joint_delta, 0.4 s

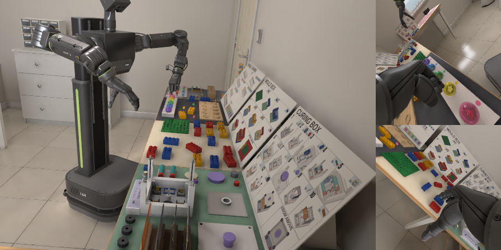R joints -35 108 24 79 131 -51 -43, 519 -484 167, 0 0 -100, 87 49 0, 81, tips 13 -10 103, 18 89 104, 3 90 105, -11 90 102, -24 88 86. L joints 107 57 -124 125 99 -33 -20, 401 119 69, 0 0 -100, -21 98 0, 0, tips 18 -37 68, 15 -39 104, 5 -37 63, -9 -34 56, -18 -32 50. Torso joints 634. Base. Camera 1171 -1316 515, -39 85 -36, 90 44 8

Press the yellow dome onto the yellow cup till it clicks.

R498501501499501500500500t500500500 L480496497491488512496500t501500501i500499501m500500500r500501500l500500500 B500500500
